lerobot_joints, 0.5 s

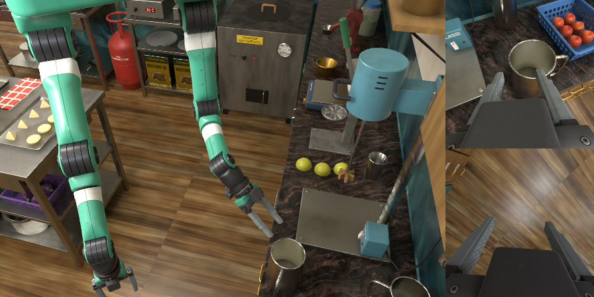R joints 6 39 16 0 -55 -6, 389 -243 82, 0 0 -100, 0 -100 0, 80. L joints -11 3 86 140 52 -122, 445 241 211, 68 39 -62, 52 -85 4, 50. Torso joints 605. Base. Camera 954 -130 1121, -67 28 -69, 40 92 -2
{"right_j1.pos": 6.4, "right_j2.pos": 39.3, "right_j3.pos": 15.7, "right_j4.pos": 0.0, "right_j5.pos": -54.8, "right_j6.pos": -6.4, "right_grip.pos": 100, "left_j1.pos": -10.8, "left_j2.pos": 3.0, "left_j3.pos": 85.7, "left_j4.pos": 139.9, "left_j5.pos": 52.2, "left_j6.pos": -122.3, "left_grip.pos": 63, "t1.pos": 605.2, "forward.pos": 0.0, "left.pos": 0.0, "turn_left.pos": 0.0}

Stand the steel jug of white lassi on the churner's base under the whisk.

{"right_j1.pos": 6.4, "right_j2.pos": 39.3, "right_j3.pos": 15.6, "right_j4.pos": 0.0, "right_j5.pos": -54.9, "right_j6.pos": -6.4, "right_grip.pos": 100, "left_j1.pos": -6.0, "left_j2.pos": 8.5, "left_j3.pos": 84.9, "left_j4.pos": 149.8, "left_j5.pos": 62.8, "left_j6.pos": -131.6, "left_grip.pos": 63, "t1.pos": 605.2, "forward.pos": -0.1, "left.pos": -0.1, "turn_left.pos": 0.0}
